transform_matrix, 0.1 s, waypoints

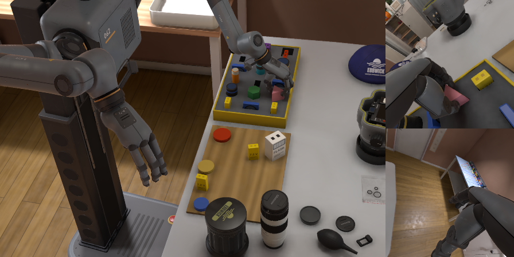R 420 -477 600, -1 0 -100, 87 -50 -1, 96, tips 17 -13 122, 29 106 123, 6 107 125, -18 107 121. L 500 414 84, -1 0 -100, -99 -10 1, 27, tips 16 -23 123, 25 -66 124, 6 -67 124, -14 -43 56. Base. Camera 894 -1243 1517, -30 66 -69, 93 35 -7
right matrix: 0.497 0.867 -0.007 0.420 0.868 -0.497 0.001 -0.477 -0.003 -0.006 -1.000 0.600; gripper: 0.096; thumb: 0.017 -0.013 0.122; index: 0.029 0.106 0.123; middle: 0.006 0.107 0.125; ring: -0.018 0.107 0.121
left matrix: 0.105 -0.994 -0.011 0.500 -0.995 -0.105 -0.001 0.414 0.000 0.011 -1.000 0.084; gripper: 0.027; thumb: 0.016 -0.023 0.123; index: 0.025 -0.066 0.124; middle: 0.006 -0.067 0.124; ring: -0.014 -0.043 0.056
base: 0.000 0.000 0.000

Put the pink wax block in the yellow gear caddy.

right matrix: 0.497 0.868 -0.004 0.421 0.868 -0.497 0.000 -0.477 -0.002 -0.003 -1.000 0.600
left matrix: 0.100 -0.995 -0.010 0.500 -0.995 -0.100 -0.007 0.415 0.006 0.010 -1.000 0.078; gripper: 0.012; thumb: 0.017 -0.031 0.122; index: 0.025 -0.062 0.123; middle: 0.006 -0.063 0.123; ring: -0.013 -0.043 0.056
